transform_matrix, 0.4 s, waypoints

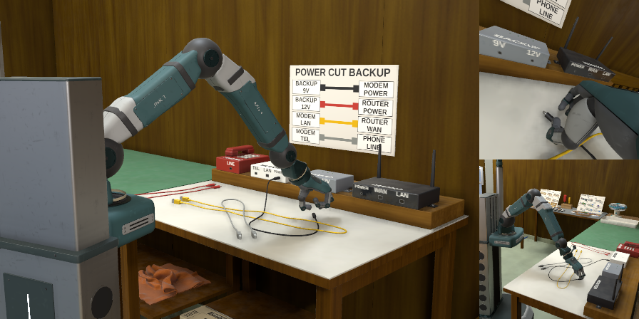R 634 -315 22, 27 16 -95, 60 -80 4, 9, tips 18 30 106, 18 65 108, 7 43 74. Base. Camera -864 -817 453, 88 44 -17, 45 -89 -1
matrix: 0.751 0.603 0.270 0.634 0.582 -0.797 0.160 -0.315 0.312 0.037 -0.949 0.022; gripper: 0.009; thumb: 0.018 0.030 0.106; index: 0.018 0.065 0.108; middle: 0.007 0.043 0.074
base: 0.000 0.000 0.000

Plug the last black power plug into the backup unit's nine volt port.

matrix: 0.744 0.612 0.270 0.637 0.592 -0.790 0.161 -0.314 0.312 0.040 -0.949 -0.003
base: 0.000 0.000 -0.001
